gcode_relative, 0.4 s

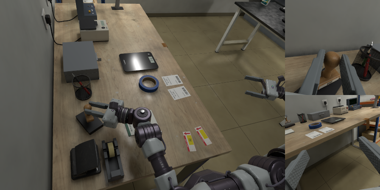R 483 -67 91, 58 81 -10, 82 -57 10, 104. L 486 785 114, 51 85 -10, 86 -51 0, 30. Camera 48 768 701, 59 -29 -76, -29 -95 13

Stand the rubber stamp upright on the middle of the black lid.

T1 G91 G1 X0.0 Y-0.1 Z0.0
T2 G91 G1 X0.7 Y0.9 Z-3.8 A0.0 B0.0 C0.0 S0.1
